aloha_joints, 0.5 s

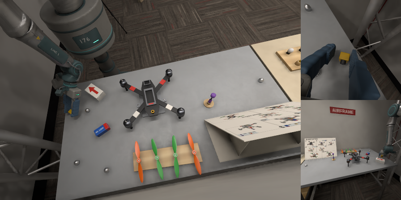R joints 19 68 123 -147 56 9, 468 -271 34, 40 -62 -68, -85 -53 -1, 43. Torso joints 338. Base. Camera 968 73 684, -45 10 -89, 45 89 -12
[0.335, 1.188, 2.150, -2.567, 0.985, 0.165, 0.47, 0.338, 0.000, 0.000, 0.000]

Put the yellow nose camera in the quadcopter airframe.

[0.335, 1.187, 2.148, -2.574, 0.982, 0.161, 0.03, 0.338, 0.000, 0.000, 0.000]
